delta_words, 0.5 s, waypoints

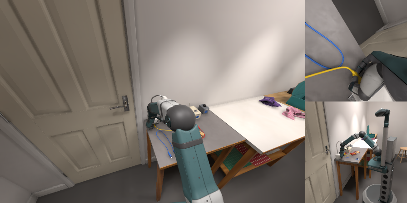R 22 642 612, 49 76 43, -75 62 -23, 0, tips 18 36 105, 19 57 108, 7 45 63. Base. Camera 664, 0 54 84, 100 0 0

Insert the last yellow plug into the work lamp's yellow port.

R left 3 up 3 away 8 tipaway 0t502521487i505479484m500499501 B500500500
